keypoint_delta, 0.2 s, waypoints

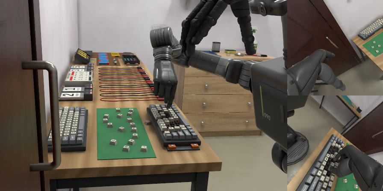R 93 309 964, -1 100 8, 13 8 -99, 12, tips 15 28 125, 15 66 126, 7 44 74, -10 40 66, -21 39 59. L 133 66 524, 0 100 0, 99 0 16, 96, tips 15 12 123, 21 -106 124, 4 -106 125, -13 -107 122, -28 -104 102. Base. Camera 387, 1 29 96, 100 -4 0

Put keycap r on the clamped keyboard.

R447501486498503491503500491t500500500i500500500m500500499r500500499l500500500 L499501499 B500500500
